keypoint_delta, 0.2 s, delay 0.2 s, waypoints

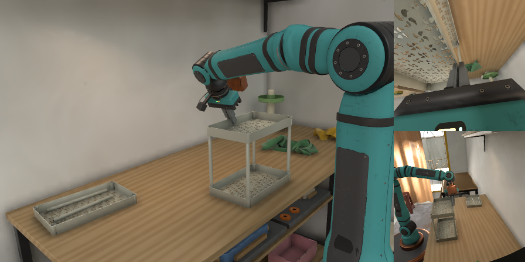R 114 281 1177, 36 85 39, -74 0 67, 2. Base. Camera 518, -1 26 97, 100 4 0

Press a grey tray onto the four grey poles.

R501502499496501504502500498 B500500500
